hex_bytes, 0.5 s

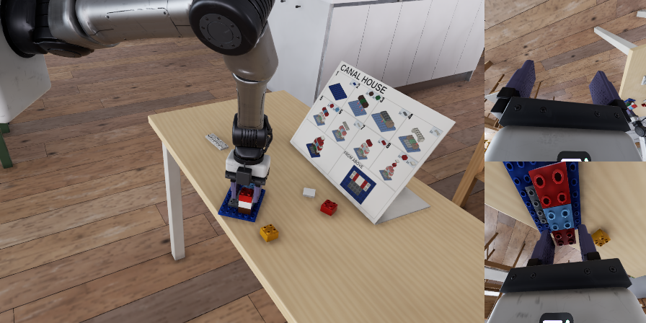R 36 573 714, 0 100 0, 97 0 -25, 42. L -707 340 1242, 7 100 7, 100 -7 0, 94. Base. Camera 640, 3 56 83, 100 -5 0

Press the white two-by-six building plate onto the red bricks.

AC86436287858C55CE8CC800800800800800800000800800800
